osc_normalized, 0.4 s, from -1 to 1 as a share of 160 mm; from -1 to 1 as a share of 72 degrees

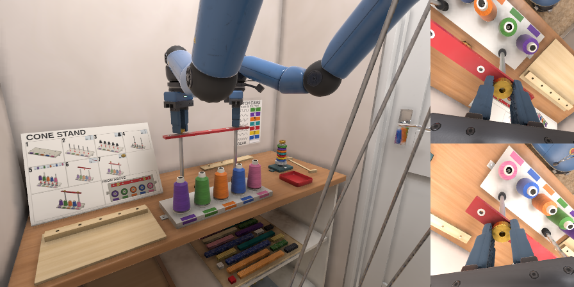R 594 -115 276, 0 0 -100, -77 64 0, 26. L 593 119 277, 0 0 -100, -47 88 0, 28. Base. Camera -116 417 424, 82 -51 -25, -53 -85 0

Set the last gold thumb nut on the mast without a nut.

[0.000, 0.000, 0.005, -0.001, 0.000, -0.658, 1.00, 0.000, 0.000, 0.000, 0.000, -0.001, -0.659, 1.00, 0.000, 0.000, 0.000]
